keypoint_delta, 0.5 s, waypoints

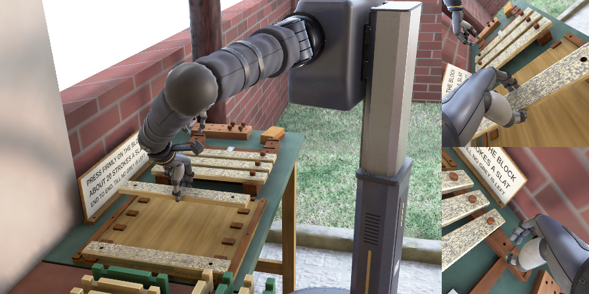R -126 608 1585, 0 100 0, -100 0 -5, 24, tips 16 27 124, 24 66 125, 7 66 125, -10 40 66, -21 39 60. L -136 615 1151, 0 100 -1, -29 -1 -96, 44, tips 15 -17 124, 24 -76 126, 7 -76 125, -10 -42 56, -22 -42 51. Base. Camera 691, -2 39 92, 100 5 0

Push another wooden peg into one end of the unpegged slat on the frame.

R615504649495499489507500513t499500500i500500500r500500500l500500499 L558499689504500514495499487t502478495i499512498m500512497r500500501l500500500 B500500500
